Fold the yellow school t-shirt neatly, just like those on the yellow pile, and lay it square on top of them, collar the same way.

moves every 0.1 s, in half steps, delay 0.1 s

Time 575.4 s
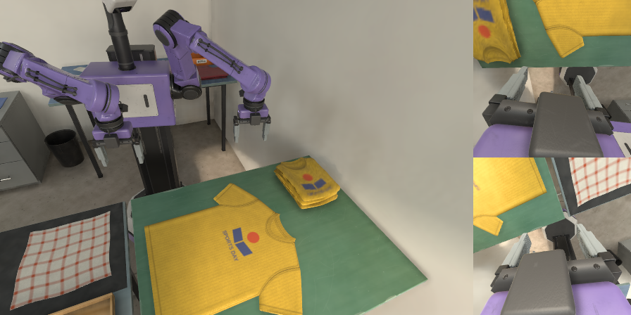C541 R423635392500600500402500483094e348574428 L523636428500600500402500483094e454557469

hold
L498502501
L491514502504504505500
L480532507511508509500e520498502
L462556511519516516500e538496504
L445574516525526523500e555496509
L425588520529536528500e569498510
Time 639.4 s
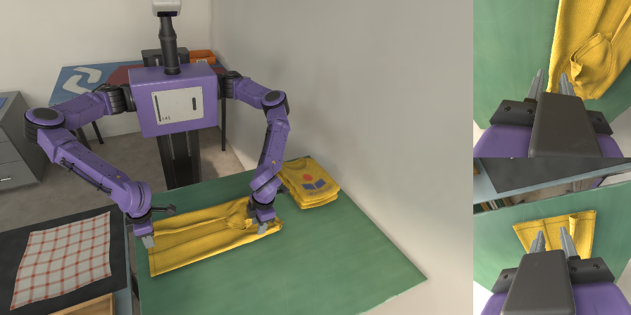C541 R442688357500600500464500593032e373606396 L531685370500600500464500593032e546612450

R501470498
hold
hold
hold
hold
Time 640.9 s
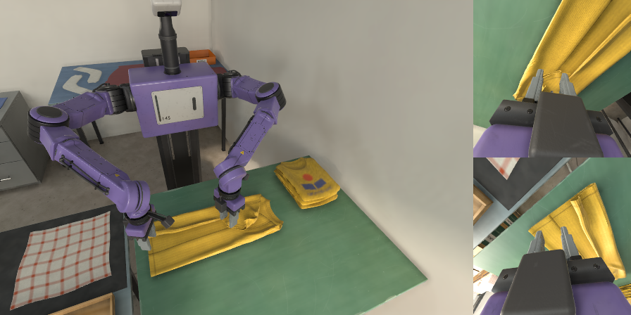C541 R444683352500600501511499599035e377606395 L503682372500600495427503569035e539604448

R506508483500550500500 L401512507494452504500e448484480
R508508484500550500500 L399512506495452502500e440490477
R509508482500550500500 L400512504495454502500
R506508483500550500500 L400512504495454502500
R506508483500552500500 L402510505494454504500
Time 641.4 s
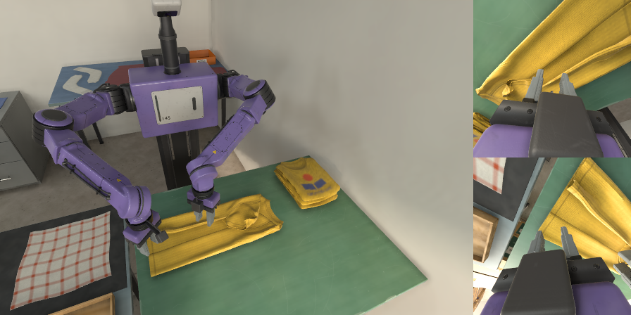C541 R446685348500600500545500589035e380607395 L483684373500600491409504541035e528601443

R506508483500552500500 L401510507494454504500
R509506482498550499500 L401510507495454502500
R509506482498550499503 L401512507495454502503e419502488
R506508483498550499500 L401512507495454502500
R506508483500552500500 L400512504494454504500
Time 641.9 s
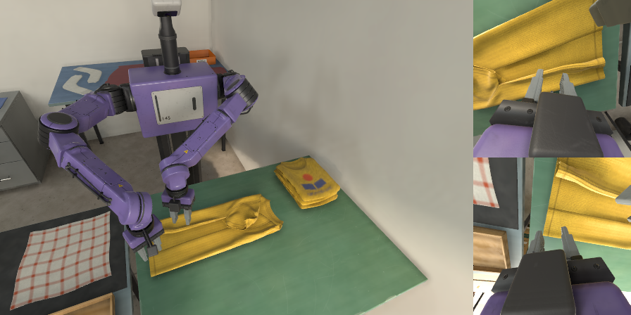C541 R447686345500600500574500568038e383609394 L463687374502599488401503510038e512599440

R508508484500552500500 L399512506494454504500e421522493
R508506484500548500500 L405512507495456502500e433534496
R505504487500534500500 L431508506495468502500e470552489
L463506503497482501500e504558489
Le531568486
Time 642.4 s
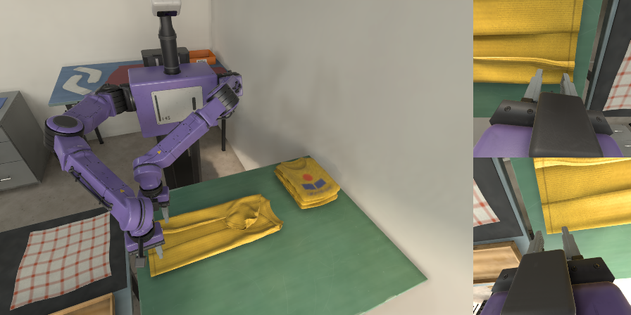C541 R449688341500600500592500539038e386611393 L444689376505599485402502479038e497604439

R502500501 Le538574489
Le537580493
Re500500500 Le529584496
R500502500 L489502500498494499500e510576502
R500512500 L461506502496480500500e471556504
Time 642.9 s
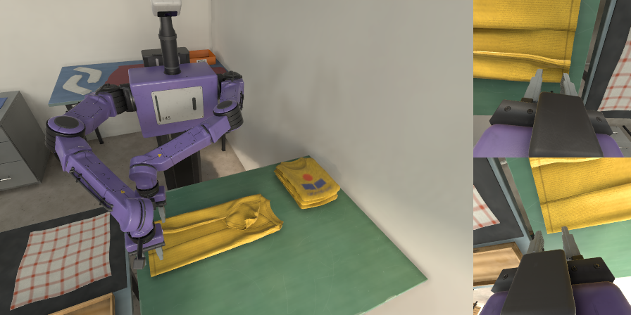C541 R449688341500600500593500537038e387612393 L443689376504599485403501476038e503619437

R500524500e501518498 L443514504496472500500
R499540502e503526497 L449528504
R497550501 L471544502498488499500
R500554500 L491552501
R503552499 L500552500
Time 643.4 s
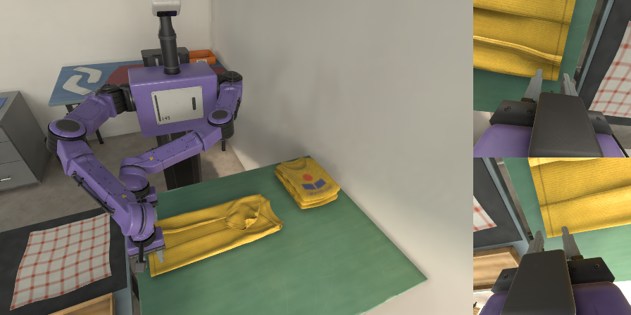C541 R448693341500600500593500537038e387615393 L435693376506599484407500464038e496628437

R502542501 L499540502
R500532500 L500530500
R500524500 L500522500
R500518500 L500516500
R501512503
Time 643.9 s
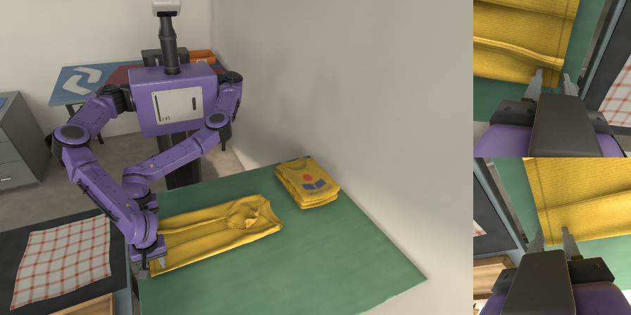C541 R449702341500600500593500537038e389619393 L435701376507598484407500464038e494631438

L500506500
hold
hold
R500506500500500500495 L500504500500500500495
hold
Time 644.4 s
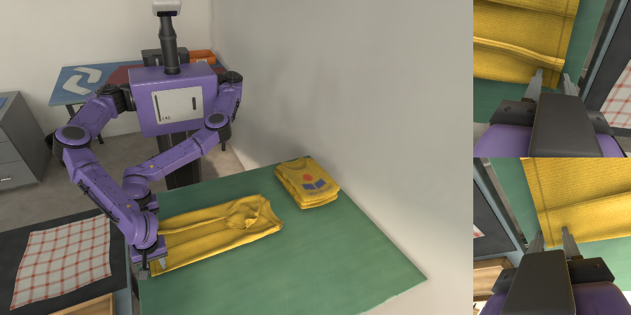C541 R449702341501600500593499537038e389620393 L435702376507598484407500464038e494632438

R498506499499500502495
L498506499499500502495
hold
hold
hold
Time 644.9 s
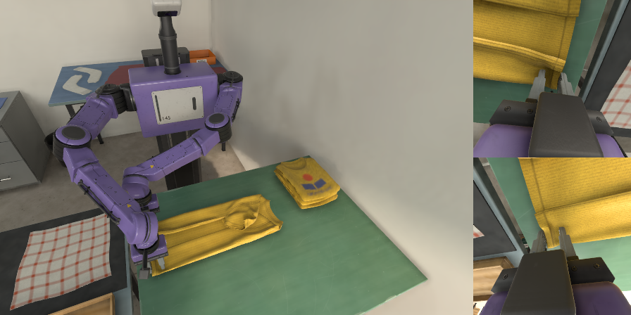C541 R449702341501600500593500537029e389620393 L435702376507598484407500464029e494631438

R498506499502500501495 L499506497502500501495
hold
R498506499502500501495 L499506497500500500495
L498504499499500502500
R497506497499500502500
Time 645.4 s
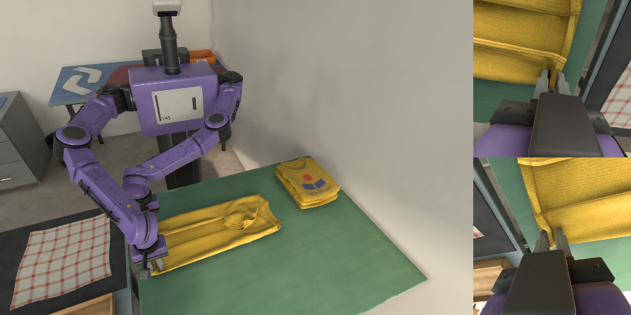C541 R449702341501600500593499536019e389620393 L435702376507599484407501464019e494632438

hold
hold
hold
R498506499500500500495 L498506499500500500495
hold
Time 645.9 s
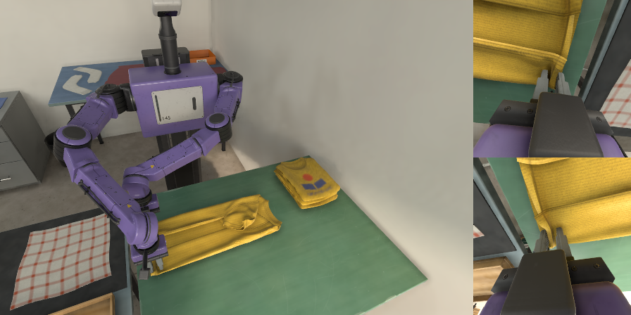C541 R449702341500600500593500536016e389620393 L435702376506598484407500464016e494631438

R498506499500500500496 L499506497500500500496
hold
R496506499499500502497 L499506497500500500497
hold
R496506499501500503497 L498506499499500502497
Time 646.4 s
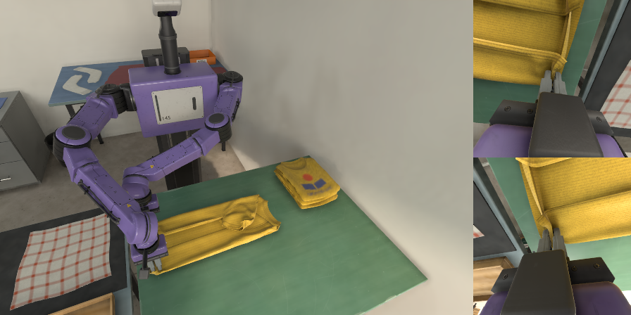C541 R449702341501600500593500536009e389620393 L435702376507598484407500464008e494631438

hold
hold
R498508499500500500500 L500506500502500501500
R498508499500500500497
hold
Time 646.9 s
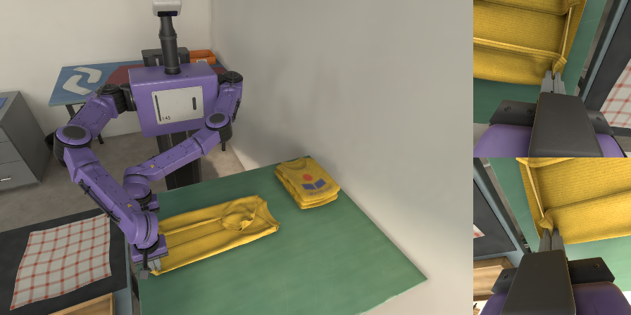C541 R449702341500600500593500536005e389620393 L435702376506598483407500464005e494631438

hold
R497494497500500500505 L498494499
R497480497 L498482499
R496460499 L499462497
R498446499 L500446500
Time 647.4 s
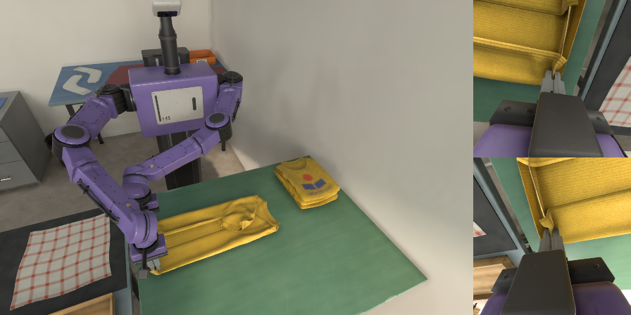C541 R449701341500600500593500536006e388619393 L435701376506599484407500464005e494631438

R500434500 L502434501e514470497
R501432503 L501432503e508472495
R500432500 L500432500e506474496
R500436500 L498438499
R500452500 L500454500
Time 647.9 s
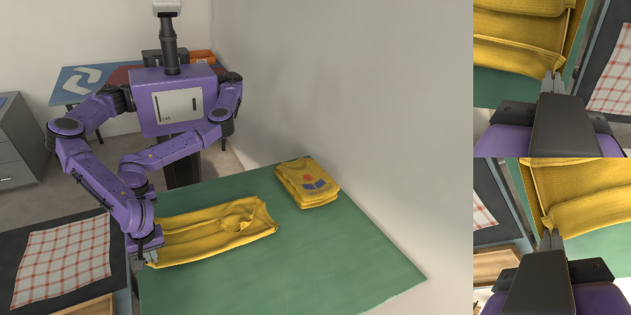C541 R449688341501600500593500536006e386613393 L435688376506599484407500464005e497625437

hold
L500490500
hold
hold
hold
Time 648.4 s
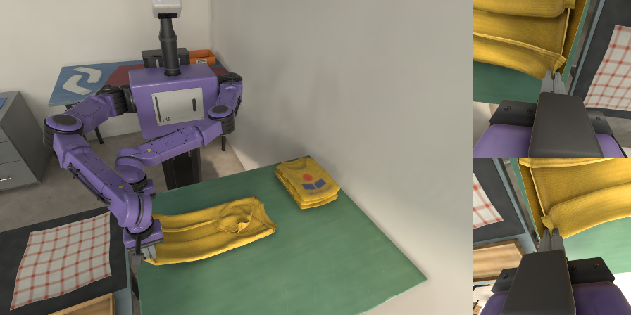C541 R449683341500600500593500536006e386610394 L435683376506599484407500464005e497622437

hold
hold
R500478500 L502478501
R500456500 L500456500
R500434500 L500434500
R499426502 L499428502e501464503
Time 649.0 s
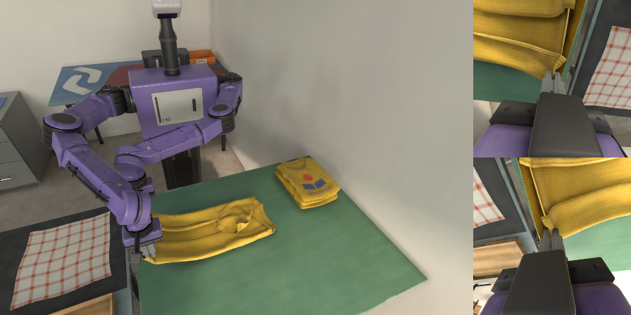C541 R449680341500600500593500536006e385609394 L435680376506599484407500464005e497621437

R499426502 L501426503e503466503
R500426500 L502428501e499472502
R500428500 L503428499
R502428501 L502428501
R502430501 L501428503
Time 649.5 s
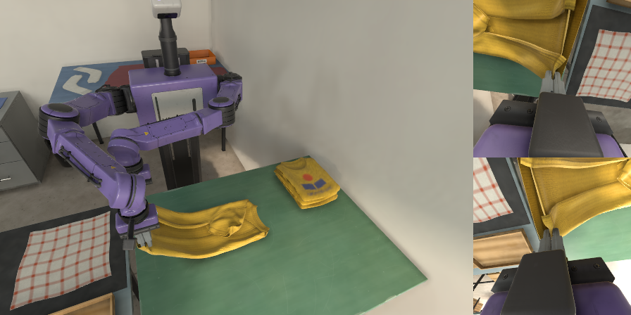C541 R449665341501600500593500536006e385602396 L435665376506599484407500464005e497614437

R502430501 L501430503
R502430501 L502430501e491468507
R506434502 L506434502e496474505
R526456510499500504500 L526456510499500504500
R550482519498500506500 L550482519498500506500
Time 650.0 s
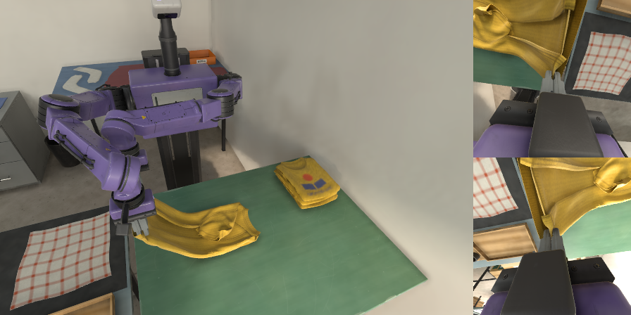C541 R449651341501600500593500536006e386596397 L435651376506599484407500464005e496607439

R571504527496500509500 L571504527497500507500
R582514531496500509500 L580514531499500508500e614508505
R580524531496500509500 L580524531499498508500e612516511
R576532531497500507500 L576532531499500508500e608524516
R572536530497500507500 L572538530497500507500e602528520
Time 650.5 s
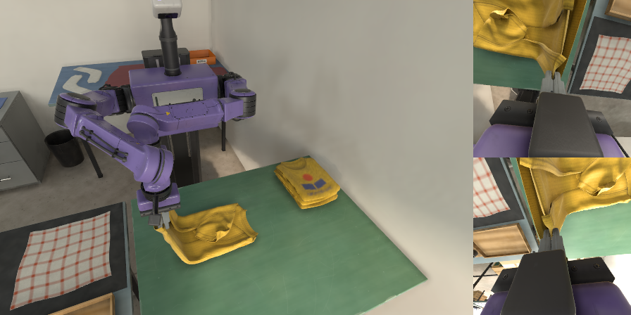C541 R463652346494600498593506536006e398595398 L449652381501598482407494464005e515606439

R568538528497500507500 L568540528497500507500e594530523
R550528519 L550530521
R528516511 L529516513500500504500
L509506505
hold
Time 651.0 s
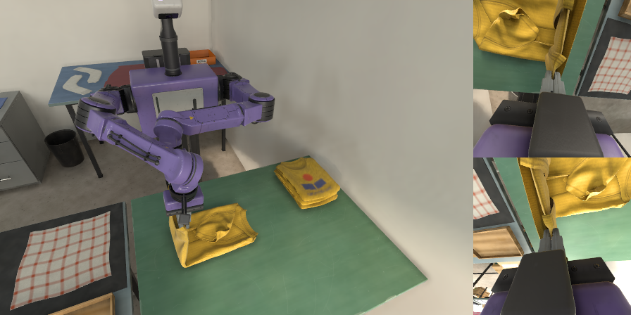C541 R474658351490599497593510536006e409599400 L460658386497598480407490464005e531611443

hold
hold
hold
hold
hold
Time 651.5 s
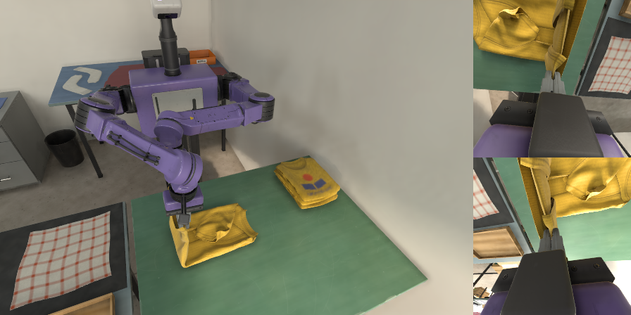C541 R474658351491600497593510536006e409599399 L460658386496598481407490464005e531611443

hold
hold
hold
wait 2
R528500511 L528500511
R558502522 L558502522e555502525
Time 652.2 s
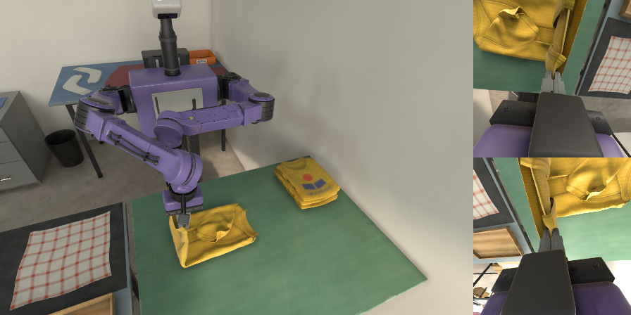C541 R473658351491600497593510536006e409599399 L460658386497598481407490464005e531611443

R583502534 L584502532e577508538
R595504538 L595504537e580510543
R595504538 L595504538e579510550
R588504534 L585506535e574508552
R561502526498500499500 L561504526e553506540
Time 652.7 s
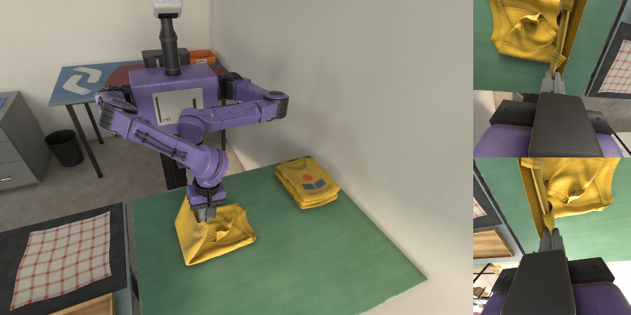C541 R490659357490599497593510536006e423602404 L476658392496598480407489464005e545612450

R535502515 Le526502521
R513500505
hold
L498500499
hold
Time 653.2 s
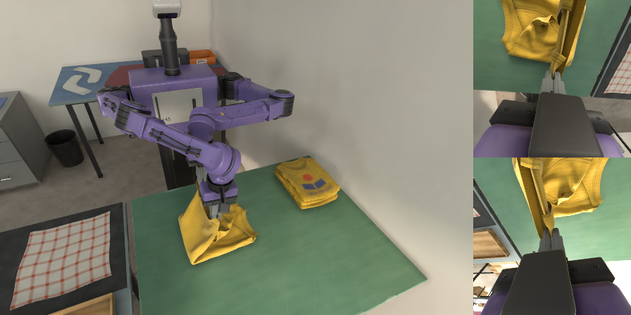C541 R496659359491599496593510536006e431605409 L482659394497598481407490464005e551613455

hold
hold
hold
R498500499
R496500499 L498500499 B500500501
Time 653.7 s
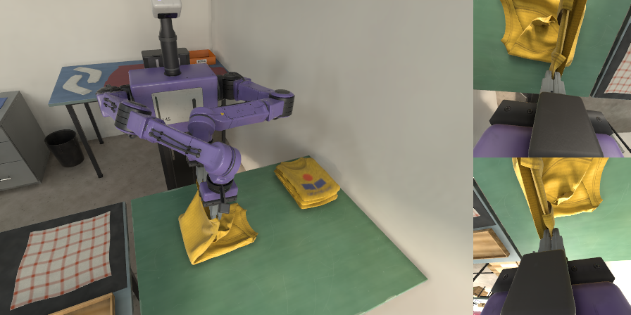C541 R496659359491599496593510536006e432605409 L482659394497598480407490464005e551613455

R494500498 L496500499 B500500503
R493498497 B500500506
R491498496500502500500 L494498498 B500500508
R488500497 L493498497500502500500 B500500511
R484500496500504500500 L486498497500504500500 B500500513
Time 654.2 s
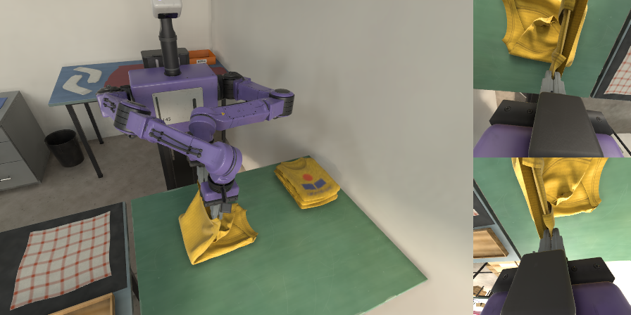C541 R497659360491599496592510537006e432605408 L483659395497598480408490463005e551613456

R479500494500504500500 L483500495 B500500515
R472498488500506500500 L479500493500506500500 B500500516
R466498488500506500500 L473500491500506500500e483510484 B500500518
R461498485500508500500 L470500489499508502500e481508483 B500500520
R458500485502508501500 L468500488497508501500e480508482 B500500522
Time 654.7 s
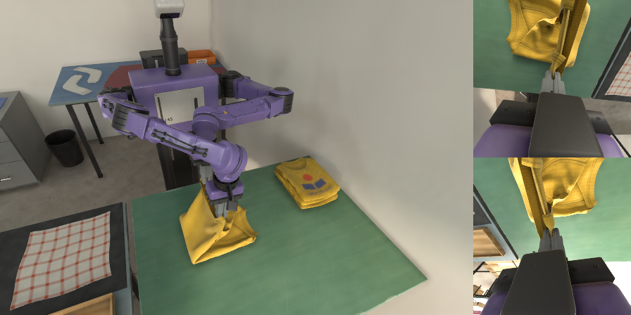C541 R500659361491599496592510539006e432603404 L485659396497598481409490461005e551612459

R455500483502508501500 L465500485497510501500e476504480 B500500523
R450500480502510501500 L462500486498510499500e473502478 B500500524
R446500479499510502500 L459500483500510500500e470500475 B500500524
R442500478499512502500 L457498483500512500500e469502474 B500500525
R439500477500512500500 L455498482500512500500e466504471 B500500526
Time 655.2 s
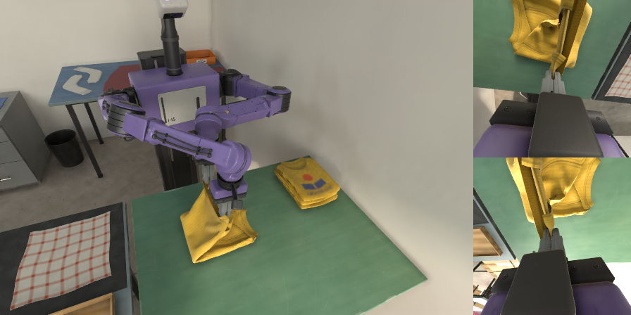C541 R502659362491599496591510541006e431601399 L487659396498598480409490459005e550614464

R438500475500512500500 L453498482500512500500 B500500526
R438498474500512500500 L453500481500512500500 B500500526
R436498474500512500500 L451500480499512502500 B500500525
R436498474502512501500 L451500480499514502500 B500500525
R435500475502514501500 L452500481499514502500e467506475 B500500523
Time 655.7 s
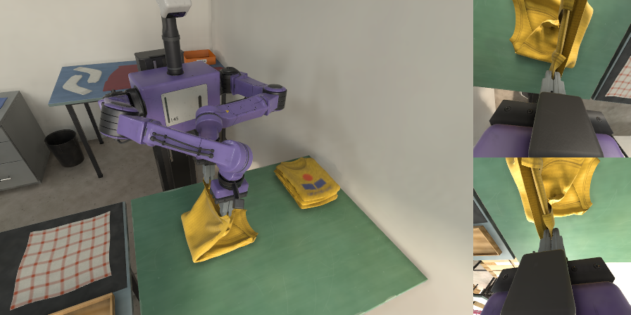C541 R503659362491599495591510541006e429598392 L487659397498598480409490459005e546614468

R437500475502512501500 L452500481500512500500e466508476 B500500523
R439500475500512500500 L453500483500512500500e465506474 B500500522
R441500478500512500500 L456500482500510500500e467504477 B500500521
R443500478499512502500 L458500485500512500500e471502479 B500500518
R447500480499512502500 L460500486498510499500e471504479 B500500516
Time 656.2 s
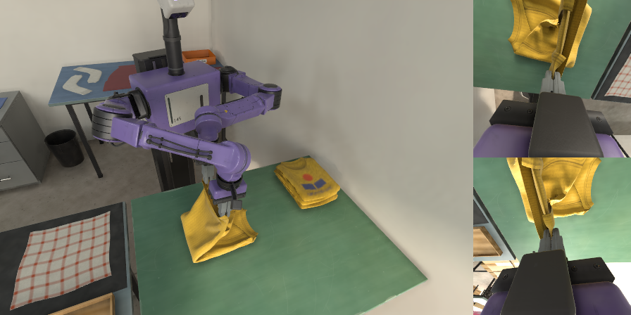C541 R502659362491600496591510540006e427597387 L487659396497598480409490460005e542614471

R450498479500510500500 L463498485498510499500 B500500515
R455500482500508500500 L466500487500508500500 B500500513
R461500484502506501500 L468500488499508502500 B500500511
R465500485501506501500 L472500489499508501500 B500500508
R470500489501506501500 L475498491 B500500506
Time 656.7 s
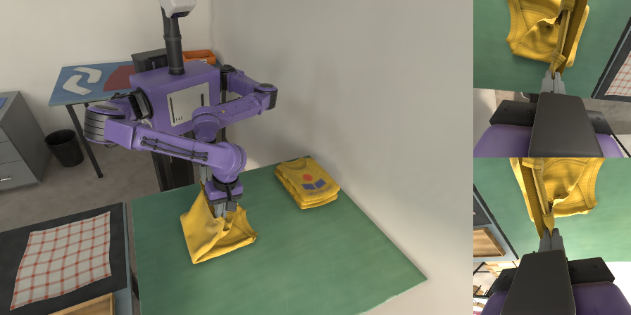C541 R499659361491599496592510539006e424596384 L484659395497598480408490462005e538615472

R474500490500506500500 L481498494500506500500 B500500504
R480500492 L483498495
R484498494 L488500495
R488498495500502500500 L491500498500502500500
R491498498 L494500497
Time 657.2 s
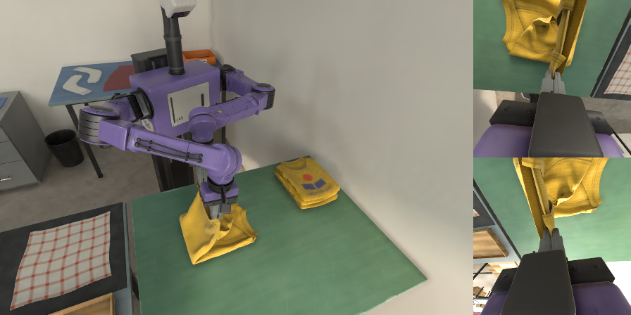C541 R496659359491599497592510537006e421595383 L482659394497598480407490463005e536615471

hold
R497500500 L497500500
hold
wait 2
R523512505499500504500 L523512505499500504500
R544524508496500507500 L544524508496500507500
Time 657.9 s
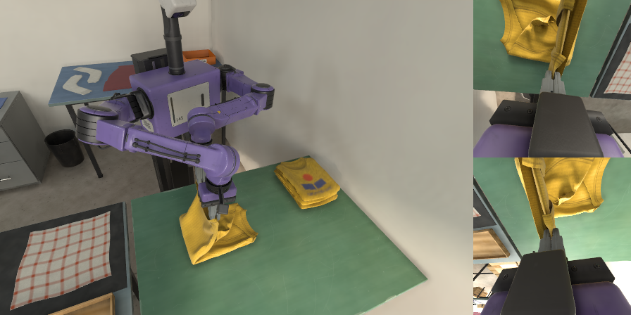C541 R495659359491599497593510536006e419595383 L481659394497598480407490464005e535614471

R566536512495500512500 L566536512496500510500
R574542514493500513500 L574542514495500512500e561548543
R569550517493500513500 L570552516496500513500e559558549
R562560519493500513500 L562560519495500514500e556566552
R555568520493500513500 L557568520495500514500
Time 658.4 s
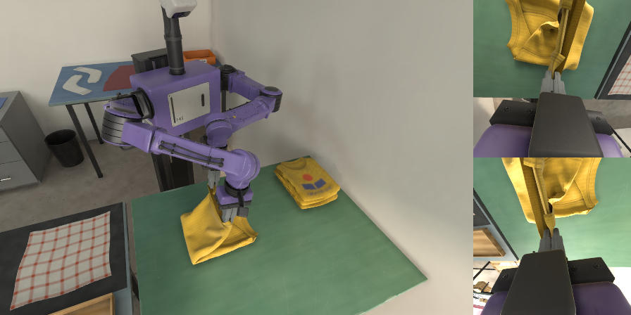C541 R506665361483598494592518536005e435599386 L492666396490597478408483465005e545621477

R555572520493500513500 L553572522495500514500
R547570519493500510500 L547572519496500513500
R540568515495500509500 L540570515496500510500e526554543
R532568513495500509500 L532568513496500510500e520552540
R527566509496500507500 L527564512496500507500e514550535
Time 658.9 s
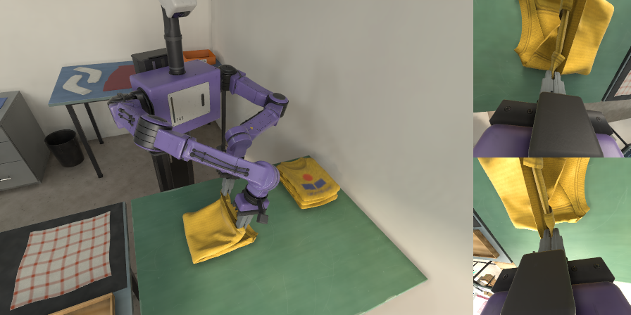C541 R516679365475596490590527535005e451608393 L503679400481595475410473465005e553633487

R522558509497500506500 L520558508497500506500e508540527
R516550506 L514550505
R507542504 L507542504
R503538500 L504536501
R501526501 L503526503
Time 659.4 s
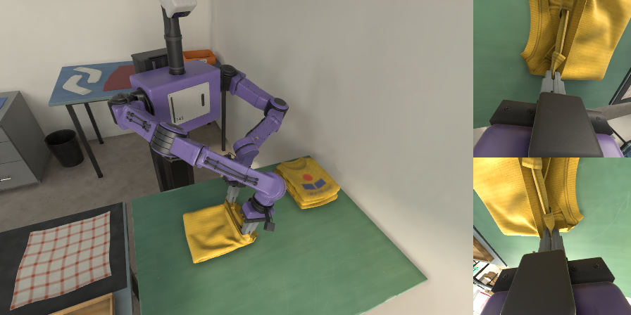C541 R520691366471595489589531534005e459618399 L507691401478594473411469466005e555641492

hold
R501504501
hold
hold
hold
R503500500500500500510 L501502501500500500510
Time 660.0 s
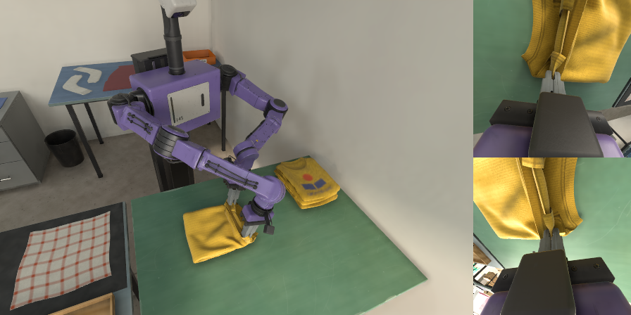C541 R521694367471595489589531534005e460620399 L507694402478594473411469466005e555642493

R506502503500500500515 L504502501500500500516
R510500504500500497500 L509502502500500497500
R512500505503500494508 L512500505501500496508
R513498507502500491500 L514498505502500491500
R514498505502500491500 L516498506504500490500
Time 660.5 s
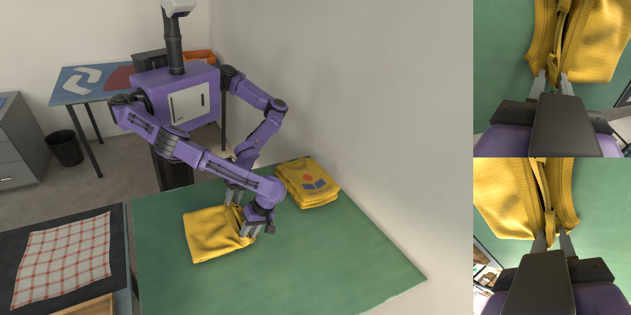C541 R522694367472596489589530534028e461621400 L508694402479594473411470466029e555642493

R517496508504500490500 L516496506505500488500e500492497
R520494508505500488500 L520494508505500488500
R522492509505500486500 L522492509507500487500
R523492508505500486500 L522490509505500486500
R519484506505500486500 L517484508505500486500
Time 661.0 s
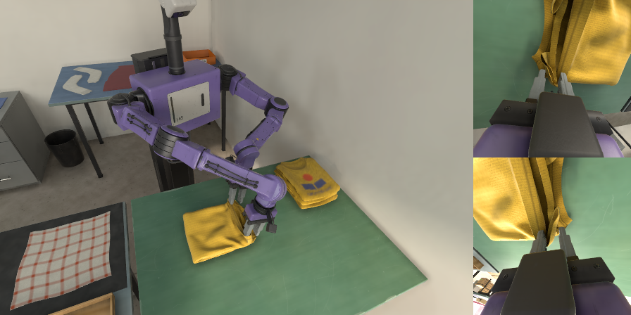C541 R526694368479598492591522535028e460620399 L512694403486596476409478465029e556640493

R516478506505500486500 L516476506504500487500
R513470507507500487500 L514472505505500488500
R512466505505500488500 L512466505505500488500
R507450504505500488500 L507452504505500488500e498466487
R504434501505500488500 L504432501505500488500e495458482
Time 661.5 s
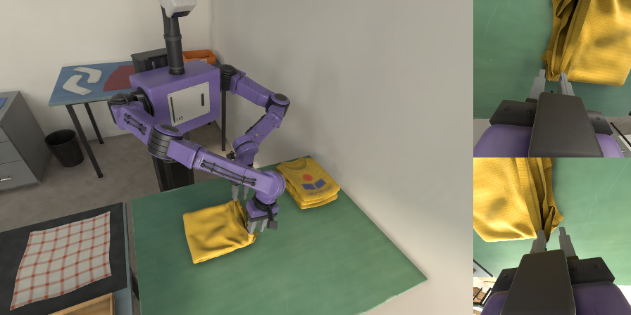C541 R529689370489599496593512535028e457617396 L515689405495598479407487464029e556634491

R500416500504500487500 L501418501505500488500e494448480
R499416501505500488500 L500414500505500488500e492446482
R499436501 L499436501
hold
hold
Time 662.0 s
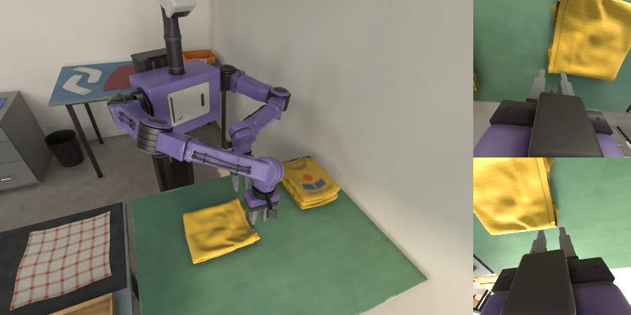C541 R529675370497600499593504536028e451609393 L516675405502598482407496464029e555625488

R501498499500500500500
hold
hold
R493498499 L503498503500500500509
R467488497 L520494516
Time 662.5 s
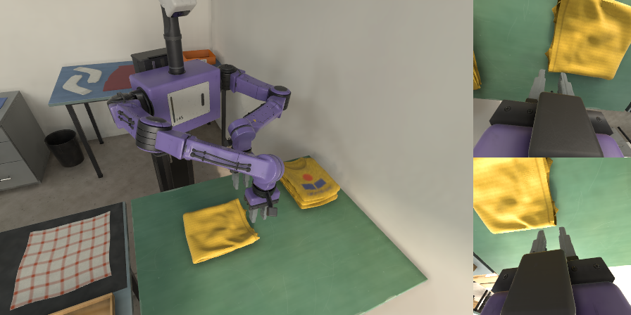C541 R529673370497600499593503536028e451608392 L516673405503598483407496464029e555624488

R436478493 L544490532500500500508
R408468491 L560486547e539494558
R395464490 L566484553500500500510e541496565
R392462490 L567484554e538498568
R398466493501502501500 L567484551501498499500e532496562
